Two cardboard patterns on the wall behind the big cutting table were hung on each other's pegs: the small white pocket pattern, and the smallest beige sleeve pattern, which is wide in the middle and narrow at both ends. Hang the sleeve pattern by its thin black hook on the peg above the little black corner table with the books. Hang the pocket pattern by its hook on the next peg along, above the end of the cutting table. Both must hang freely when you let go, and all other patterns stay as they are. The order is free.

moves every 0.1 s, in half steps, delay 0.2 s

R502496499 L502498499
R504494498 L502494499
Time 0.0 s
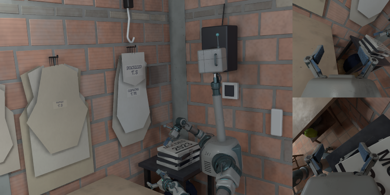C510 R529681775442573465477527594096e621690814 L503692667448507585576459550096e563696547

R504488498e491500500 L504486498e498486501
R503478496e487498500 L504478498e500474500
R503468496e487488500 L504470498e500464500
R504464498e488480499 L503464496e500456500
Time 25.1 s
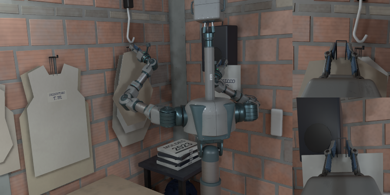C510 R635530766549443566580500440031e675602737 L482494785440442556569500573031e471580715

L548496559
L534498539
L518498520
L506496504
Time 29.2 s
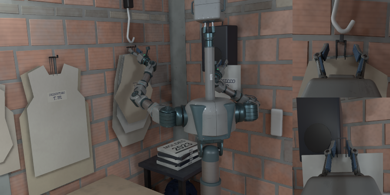C510 R635530766549443566580500440031e675602737 L478499814441442556569500573070e484579724

L520514477
L536528463
L547540449e476530491
L552546436
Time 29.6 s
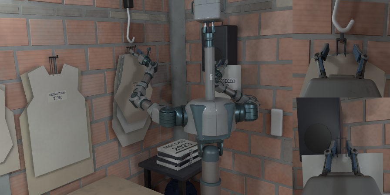C510 R635530766549443566580500440031e675602737 L482503810441442557569500572070e482582723

L553548424
L550548417
L545546413
L544548411
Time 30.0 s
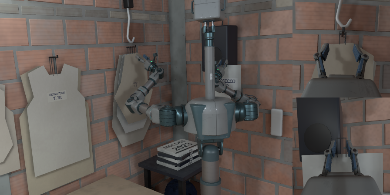C510 R635530766549443566580500440031e676602737 L493514795441443557569501572070e475590720

L544546411
L542544414
L539540422
L532532436
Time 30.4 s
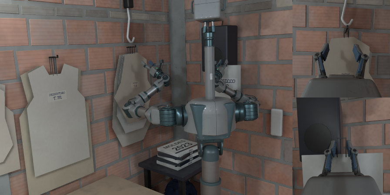C510 R635530766549443566580500440031e675602737 L502525776441442557570501572070e471596716

L524520456
L514510474
hold
L502498495
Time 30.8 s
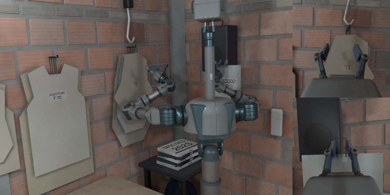C510 R635530766549443566580500440031e675602737 L507531766441443557569500572070e470599716

hold
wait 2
B500500501
B500500505
B500500512
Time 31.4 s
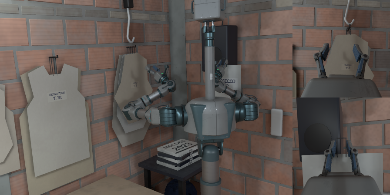C510 R635530766549443566580500440031e675602737 L507531766441443556569500573070e470599716

B500500519
B500500525
B499500531
B499500538
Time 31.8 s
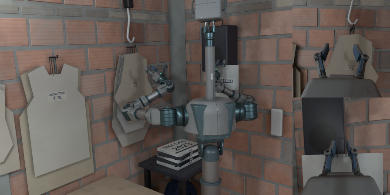C510 R629530769546443568583500444031e671602742 L501531762438443553565500576070e467599710

B499500543
B499500549
B499501554
B499501559
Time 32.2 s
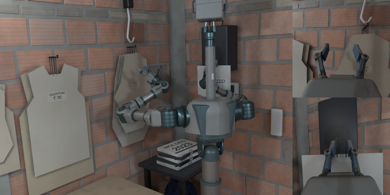C510 R613530773537443574590500456031e658602752 L487531749432443545555500584070e460599694

B499500563
B499500568
B499500571
B499500574
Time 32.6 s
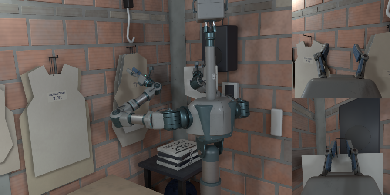C510 R589530776522443579596500473031e637602763 L469531729424443531538500593070e454599669

B499500578
B498501580
B498501581
B498500584
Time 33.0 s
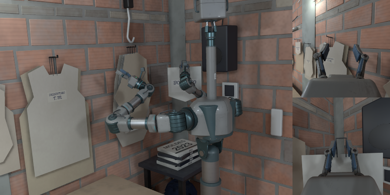C510 R559530773503443582600500496031e609602772 L454531699419443513515500599070e453599638

B499500584
B499500585
B499500585
B498500584
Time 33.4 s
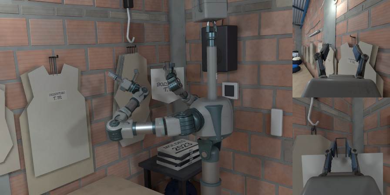C510 R529530761482443580598500522031e577602773 L446531663419443492490500599070e460599604

B498501582
B499501581
B499500580
B498500577
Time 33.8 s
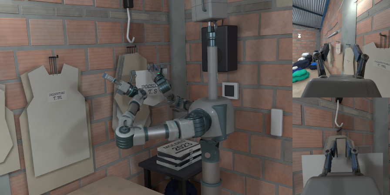C510 R502530743463443573589500546031e546602767 L447531628423442472465500594070e476599573

B498500574
B499500571
B499500567
B499501562
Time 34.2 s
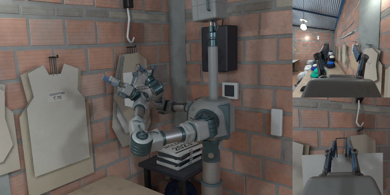C510 R483530721447443563576500565031e521602754 L455531596432443455445500583070e496599550

B499501557
B499500552
B499500547
B500500542
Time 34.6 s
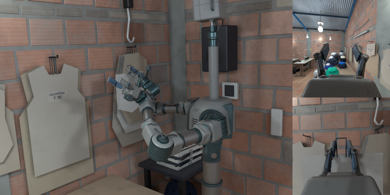C510 R472530701437443552563500577031e503602741 L467531573441443443431500572070e515599535

B500500536
B499500530
B499500524
B500500518
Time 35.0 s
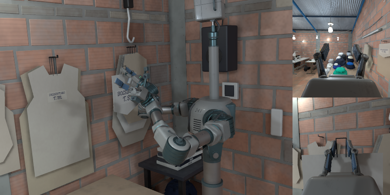C510 R467530688431443545554500584031e493602731 L476531560448443437423500564070e528599528

B500500511
hold
B500500506
B500500515
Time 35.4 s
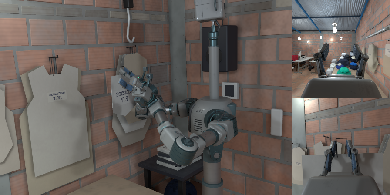C510 R465530684429443542551500586031e490602727 L479531556450443435421500561070e533599526

B500499528
B501498539
B501498550
B501498558
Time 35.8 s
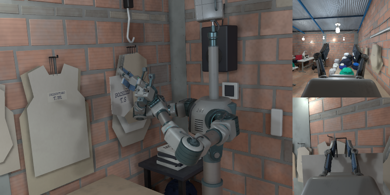C510 R462530675426443536544500590031e484602720 L486531549455443431416500554070e542599522

B501498566
B502498571
B502498575
B501498577
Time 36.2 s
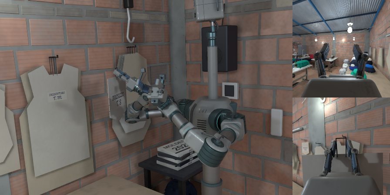C510 R458530651421443522526500597031e471602699 L506531532469443424407500537070e566599517

B501497577
B501497574
B501498569
B501498564
